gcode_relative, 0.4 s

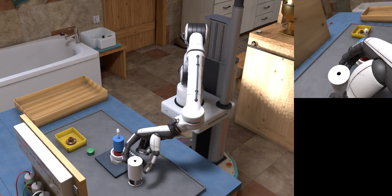R 681 290 105, 66 15 -73, 21 -98 0, 77, tips 22 16 177, 33 115 178, 9 114 178, -14 57 94, -30 56 84. Base. Camera 1261 1040 972, -55 -66 -51, -76 65 0

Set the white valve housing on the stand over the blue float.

G91 G1 X0.3 Y0.6 Z-1.0 A0.0 B0.0 C0.0 S62.6
M100 (thumb) -0.9 4.8 0.0
M100 (index) -0.1 -6.3 0.0
M100 (middle) 0.0 -8.6 0.0
